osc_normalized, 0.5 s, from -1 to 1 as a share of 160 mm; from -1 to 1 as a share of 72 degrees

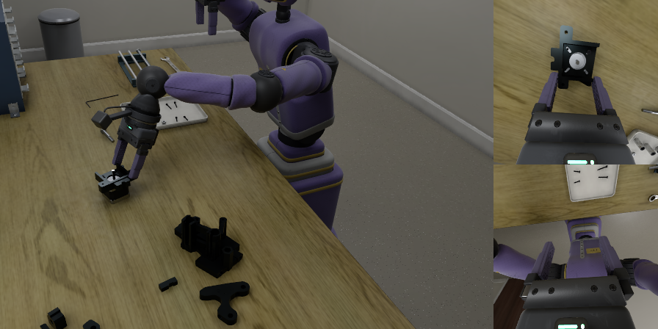R 326 31 255, 0 0 -100, 0 -100 0, 68. L 584 259 61, 40 14 -91, 32 -95 0, 51. Camera 730 1056 621, -38 -73 -57, -90 43 6

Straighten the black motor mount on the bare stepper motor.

[0.000, 0.000, 0.000, 0.000, 0.000, 0.000, -1.00, -0.095, -0.007, 0.000, 0.000, -0.001, -0.058, -0.33]
